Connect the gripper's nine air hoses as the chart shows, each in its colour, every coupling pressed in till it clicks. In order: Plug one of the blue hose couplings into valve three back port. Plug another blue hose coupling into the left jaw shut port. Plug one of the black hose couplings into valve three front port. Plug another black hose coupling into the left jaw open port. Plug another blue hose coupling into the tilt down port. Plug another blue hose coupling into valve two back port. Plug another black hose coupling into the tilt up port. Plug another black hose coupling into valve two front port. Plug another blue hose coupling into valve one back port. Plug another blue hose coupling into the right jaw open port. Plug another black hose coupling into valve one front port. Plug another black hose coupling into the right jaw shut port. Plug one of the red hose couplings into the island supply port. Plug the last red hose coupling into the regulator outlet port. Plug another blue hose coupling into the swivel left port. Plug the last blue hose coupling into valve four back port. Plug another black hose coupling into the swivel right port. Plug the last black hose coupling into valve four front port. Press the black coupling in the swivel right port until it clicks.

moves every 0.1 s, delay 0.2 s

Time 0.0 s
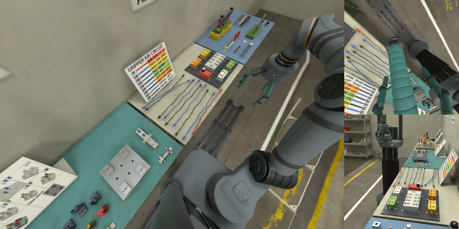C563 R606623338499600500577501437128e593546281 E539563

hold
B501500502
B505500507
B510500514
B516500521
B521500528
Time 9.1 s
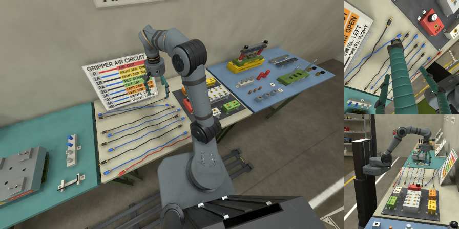C555 R483628379508600496595493530113e513551336 E487555

R497517508493481483460
R496519508494481483460
R496522509494481482460
R495524510495482483460
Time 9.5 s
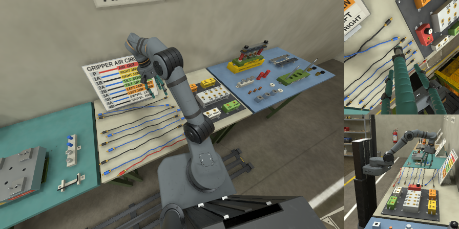C555 R482633381530595492582479552081e496561344 E487555

R494524510496484485466
R495524508496486487500
R496527508497486487500
R497532508497486487500
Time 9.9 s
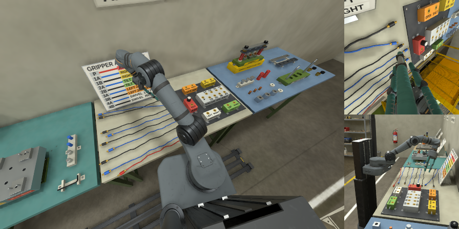C555 R480644386556583495555467576041e479575347 E487555

R499535507497488489500
R502535506498491492500
R503529503499494495500
R502521501499496498500
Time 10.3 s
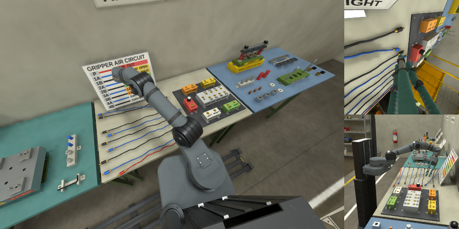C555 R479658389571571503533463587025e468589348 E487555

R501511500
hold
hold
hold
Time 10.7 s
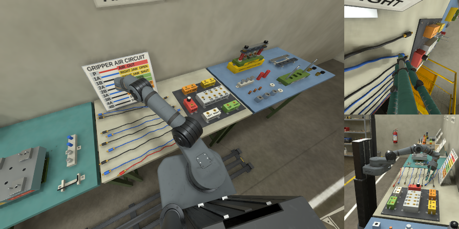C555 R480667390574567506525463589025e466596349 E487555

hold
hold
hold
R505503502500501500496
R511507503
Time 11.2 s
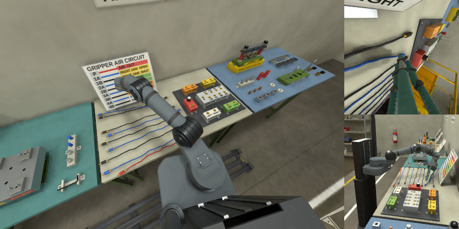C555 R480667390574567507526463589025e466595349 E487555

R515511503500502500500
R515512502500503500500
R511511502
R507510501
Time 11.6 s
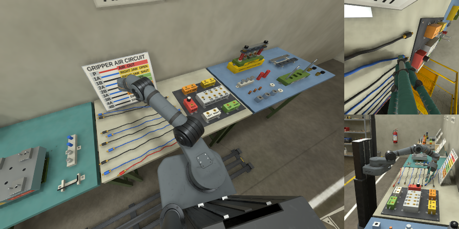C555 R484670391574567505527463589021e468596350 E487555

R504508500
R502505500
R500503500
hold
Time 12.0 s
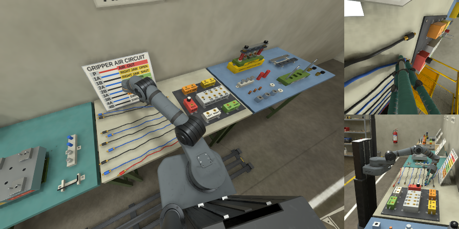C555 R488674391574567504529463588021e470597352 E487555

hold
R500503500500500500490
R500503500500500500490
R500503500500500500490
R500502502500500501484
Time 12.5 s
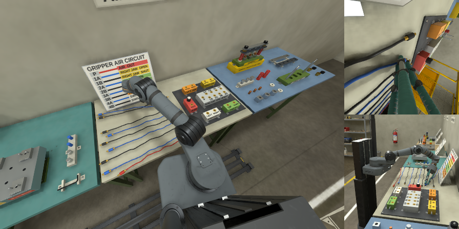C555 R488674391574567504528462588021e470598352 E487555

hold
hold
hold
hold
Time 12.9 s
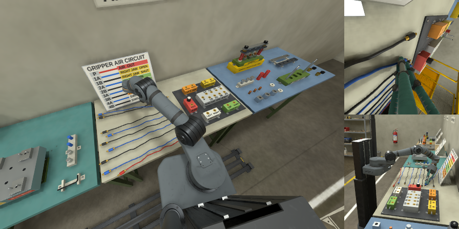C555 R488675391574567504529463588012e470598352 E487555

hold
hold
R504493501501501502500
R508485502502502504500e516480501
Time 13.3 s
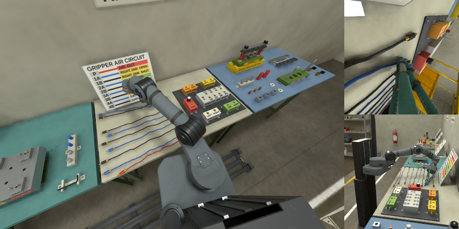C555 R488675391574567504529463588011e470598352 E487555

R513476503502503506500e525472501
R518469502504503508500
R524466499507503509500
R529466495509503509500
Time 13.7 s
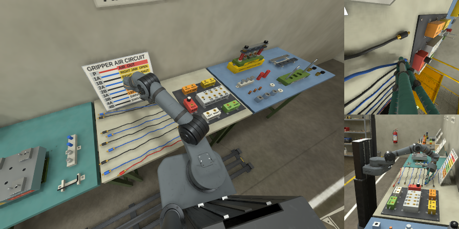C555 R491669392570571505533462587012e477590352 E487555

R533469492510503509500
R535472490511503509500
R538475492511503509500
R541477496511504511500
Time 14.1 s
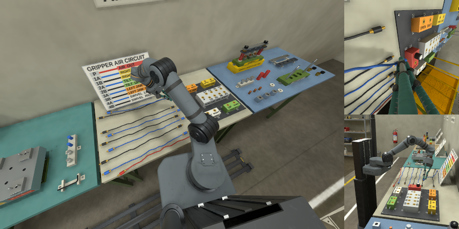C555 R503655390560579513541455580012e496568345 E487555

R544481502509505514500
R547486507507505516500
R548490511506506517500
R547492514506506518500
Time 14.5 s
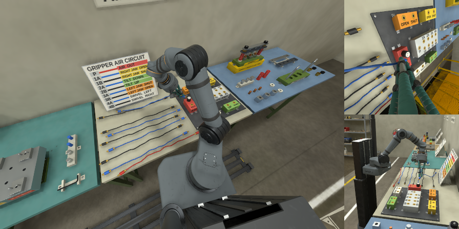C555 R521645389547585525553450569012e521553334 E487555

R547494516505506519500
R547496517504506520500
R547498519503506521500
R547498521503506521500
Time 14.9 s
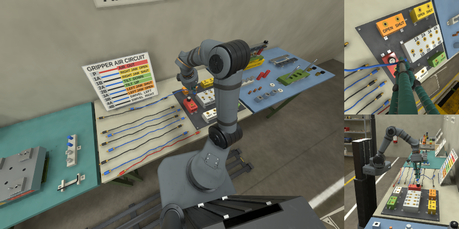C555 R541642394526592529570461560011e545547326 E487555

R548499522504506520500
R548500522504506520500
R547500521504506521500
R546500521503505521500
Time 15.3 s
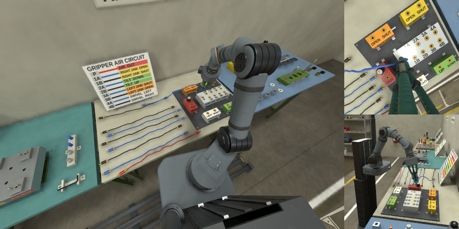C555 R558641401503595531583480552011e564548325 E487555

R546501521503505521500
R544503521504506521500
R537509519505506520500
R528516515505506519500
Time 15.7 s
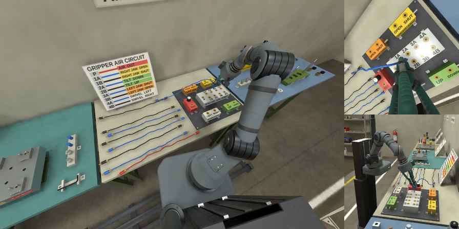C555 R581641411474589537590508543011e584557331 E487555

R515520510504505515500
R505519505503504510500
R499512502502502505500
hold
